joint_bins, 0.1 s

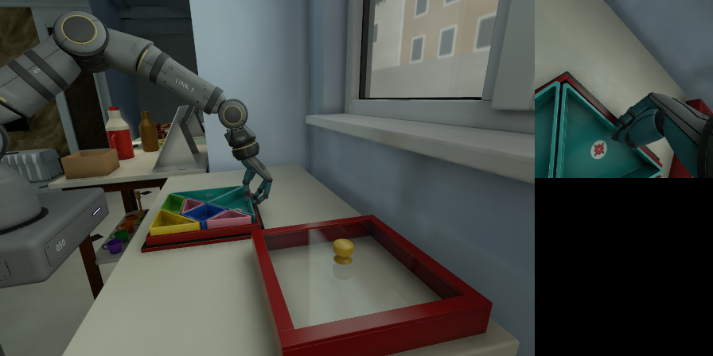R joints -32 46 -31 86 28 41 -3, 543 96 841, -39 2 -92, 92 -5 -39, 1, tips 12 30 104, 17 43 106, 3 45 105. Torso joints 526. Base. Camera 482 -536 1089, 16 94 -29, 98 -18 -5

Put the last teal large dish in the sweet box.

128 128 128 128 128 128 128 0 127 123 130 128 130 129 128 129 128 128 128 128 128
